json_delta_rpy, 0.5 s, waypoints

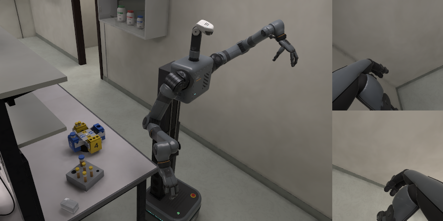R 340 -603 185, -1 -2 -100, 87 -49 0, 47, tips 16 15 123, 26 78 125, 6 79 125, -13 40 66. L 504 337 657, 0 0 -100, -100 0 0, 96, tips 17 13 122, 29 -106 123, 6 -107 125, -18 -107 121. Base. Camera 823 -1396 1238, -48 70 -53, 80 59 6

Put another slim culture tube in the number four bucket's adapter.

{"right": {"position": {"x": -1.3, "y": -2.1, "z": -0.8}, "rotation": {"roll": 0.1, "pitch": 0.0, "yaw": 0.0}, "thumb": {"thumb_x": 0.1, "thumb_y": -0.2, "thumb_z": 0.0}, "index": {"index_x": 0.1, "index_y": 0.0, "index_z": 0.0}, "middle": {"middle_x": 0.0, "middle_y": -0.4, "middle_z": 0.0}, "ring": {"ring_x": -0.1, "ring_y": -0.1, "ring_z": -0.3}}, "left": {"position": {"x": 1.4, "y": -2.3, "z": 0.5}, "rotation": {"roll": 0.1, "pitch": 0.1, "yaw": 0.0}}, "base": {"forward": 77.8, "left": -8.0, "turn_left": -12.3}}
